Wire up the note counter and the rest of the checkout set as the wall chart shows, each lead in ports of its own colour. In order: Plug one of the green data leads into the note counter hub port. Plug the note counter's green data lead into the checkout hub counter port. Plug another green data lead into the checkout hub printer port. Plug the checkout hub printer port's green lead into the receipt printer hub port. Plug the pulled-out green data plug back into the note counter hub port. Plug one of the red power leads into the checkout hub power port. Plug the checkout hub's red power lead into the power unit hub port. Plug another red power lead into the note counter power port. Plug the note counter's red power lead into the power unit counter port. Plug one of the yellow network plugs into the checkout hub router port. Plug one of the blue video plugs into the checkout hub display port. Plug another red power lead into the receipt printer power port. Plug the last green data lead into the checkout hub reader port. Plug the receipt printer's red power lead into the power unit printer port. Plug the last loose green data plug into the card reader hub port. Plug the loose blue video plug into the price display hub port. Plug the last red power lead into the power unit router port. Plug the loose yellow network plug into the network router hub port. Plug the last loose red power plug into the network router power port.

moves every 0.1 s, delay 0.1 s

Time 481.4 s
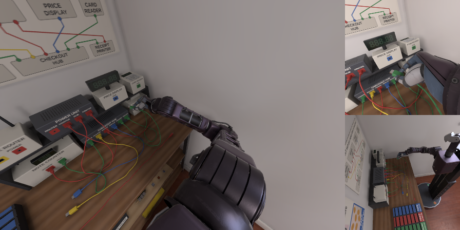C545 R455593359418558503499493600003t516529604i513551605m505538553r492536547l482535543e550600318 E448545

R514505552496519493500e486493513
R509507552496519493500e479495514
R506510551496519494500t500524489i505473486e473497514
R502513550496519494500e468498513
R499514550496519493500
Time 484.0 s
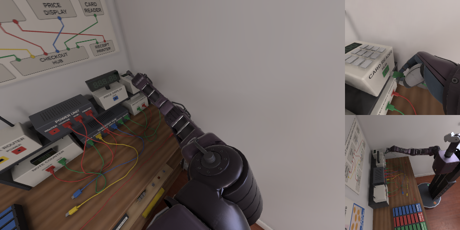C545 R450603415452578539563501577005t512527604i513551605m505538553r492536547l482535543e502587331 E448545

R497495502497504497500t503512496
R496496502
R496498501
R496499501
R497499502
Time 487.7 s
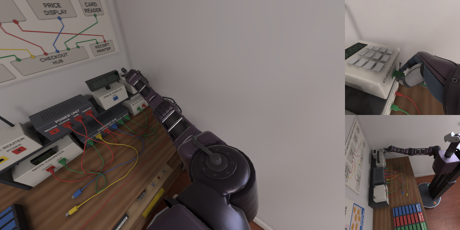C545 R446602417455581538566501575005t513529603i513554605m505538553r492536547l482535543e493581331 E448545

R502498497t500488501i500508500m500498503r500498502l500500502
R507490493500499501500t500490501i500509500m500500505r500497503l500499503
R512482489501497502500i500505500m500500505r500499504l501498505
R515480485502492505500i500501500m500500505r500500503l500499503e535515504
R515483482504487508500i500498500m500500504r500500502l500500503
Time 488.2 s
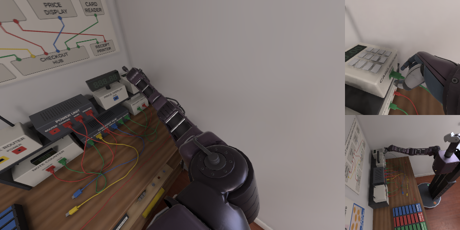C545 R449597414452579538564502577020t513518604i513563605m505537557r492534551l482533547e502585332 E448545

R515487478505484511500m500499504r500500502l500500502
R514491474505483511500
R513495471505484511500r500500502
R513497469505483510500l500500501
R512499467505482506500r500500502
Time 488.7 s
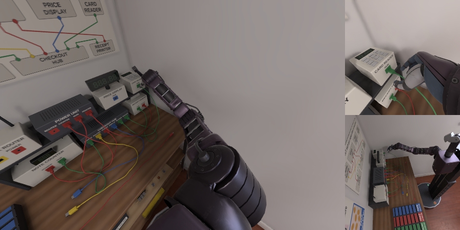C545 R455592402430566528540504592019t513517604i513561605m506536562r492534553l482533549e525595329 E448545

R512501465506481502500
R511504462506481501500e547500487
R512505459506480500500r500500501e547497485
R513505455506480500500e545497482
R513506451506481500500
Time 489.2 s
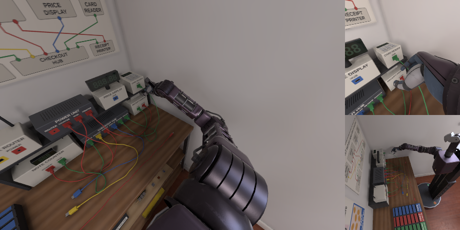C545 R461594382422562509508494600019t513517604i513561605m506536562r492534555l482533550e549597321 E448545

R513507451505483500500
R512507453504486500500
R510505460503489500500
R508504469502492500500
R504502483
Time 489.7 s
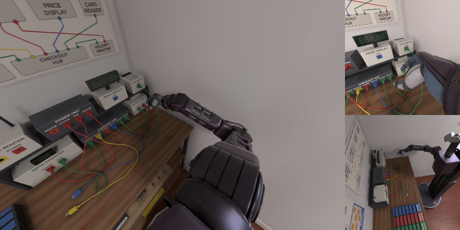C545 R467597359421561495483486598019t513517604i513561605m506536562r492534556l482533550e563598309 E448545

R501501494
R499500499
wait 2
R499500499
hold
R498501500
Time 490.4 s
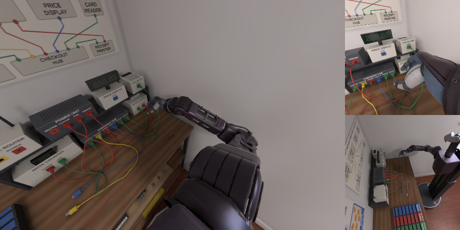C545 R468597356421561493481486597019t513517604i513561605m506536562r492534556l482533550e564599308 E448545

hold
hold
hold
hold
B500503506
B501508517
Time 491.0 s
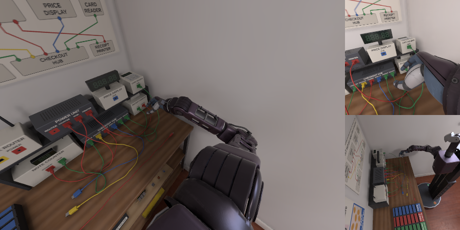C545 R468598356421561493481486597019t513517604i513561605m505536562r492534556l482533550e563599308 E448545

B502514530
B502519542
B503523552
B503527562
B503530568
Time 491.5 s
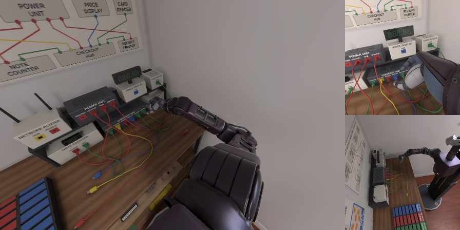C545 R468598356421561493481486597019t513517604i513561605m505536562r492534556l482533550e563599308 E448545

B503533573
B503535576
B502535578
B502534577
B503533574
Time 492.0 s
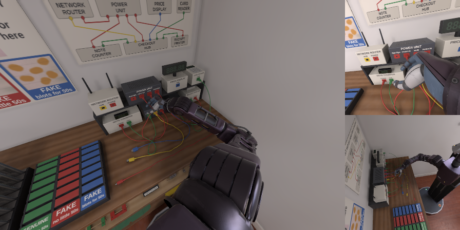C545 R468598356421561493481486597019t513517604i513561605m505536562r492534556l482533550e564599308 E448545

B503531569
B503528562
B502524553
B502519542
B502513530
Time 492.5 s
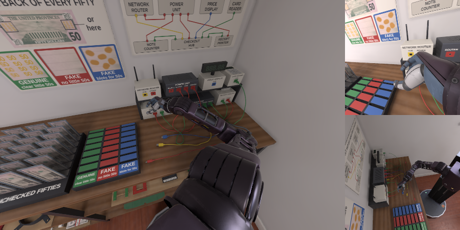C545 R468598357421561493481486597019t513517604i513561605m506536562r492534556l482533550e564599309 E448545

B501508518
hold
hold
hold
hold
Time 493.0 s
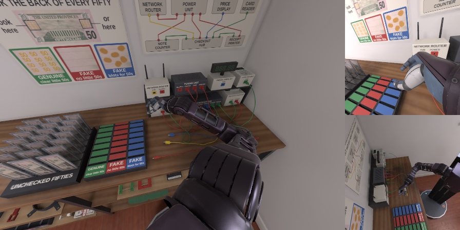C545 R468598357421561493481486597019t513517604i513561605m506536562r492534556l482533550e564599308 E448545

hold
R507507500500500499500
R518516501499500497500
R528524501498500496500
R533530501498500495500
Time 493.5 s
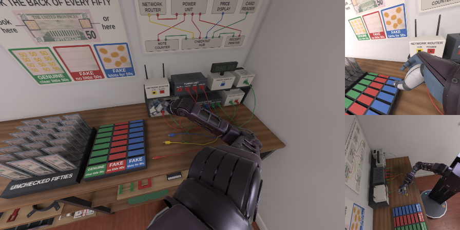C545 R475604357423564492480488597019t513517604i513561605m506536562r492534556l482533550e569598304 E448545

R536534502498501494500
R539535502498501494500
R540536503497500494500
R539537503497500494500
R535540503498500493500
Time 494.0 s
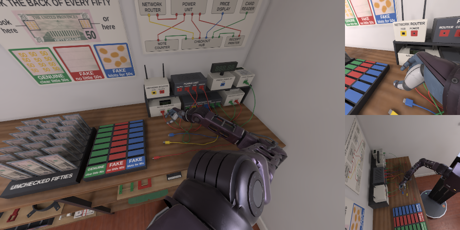C545 R495623359430571489480495598019t513517604i513561605m505536562r492534556l482533550e579593293 E448545

R529542502498501493500
R519542501498501494500
R510539500498500495500e498501504
R504531500e496502505
R501522500e496504503
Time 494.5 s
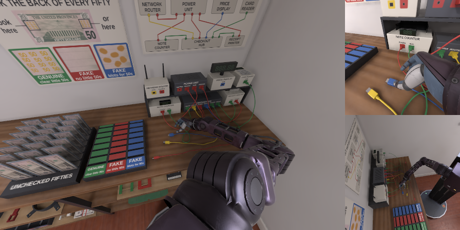C545 R505643359437576487480500598019t513517604i513561605m506536562r492534556l482533550e580593292 E448545

R499512499e497503502
hold
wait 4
R499499500
hold
hold
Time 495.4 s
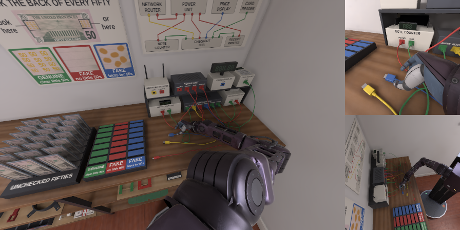C545 R506646359437576487480500598019t513517604i513561605m506536562r492534556l482533550e579593293 E448545

hold
R491504498500501499500
R484509497
R481513497
R485515497499501500500
R491514498
